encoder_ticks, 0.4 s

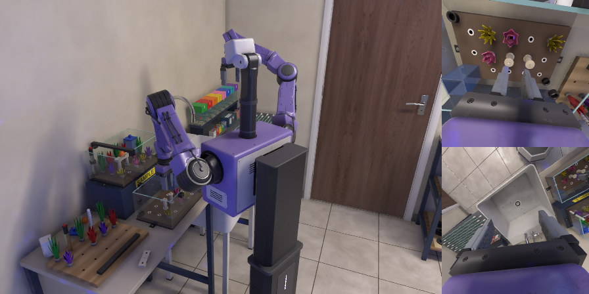R joints 160 37 39 68 77 145 137, 473 -348 537, 0 0 -100, 0 100 0, 94. L joints 138 -4 21 105 -9 -41 64, 465 96 111, 0 0 -100, -31 95 0, 30. Torso joints 786. Base. Camera -699 858 929, 66 -63 -41, -70 -72 -1
3869,2466,2490,2817,2928,3703,3602,94,3615,1998,2292,3248,1944,1587,2772,30,786,0,0,2048

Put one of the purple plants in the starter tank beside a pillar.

3870,2467,2490,2818,2928,3703,3602,94,3724,2208,2225,3348,1847,1495,2574,36,786,0,0,2048
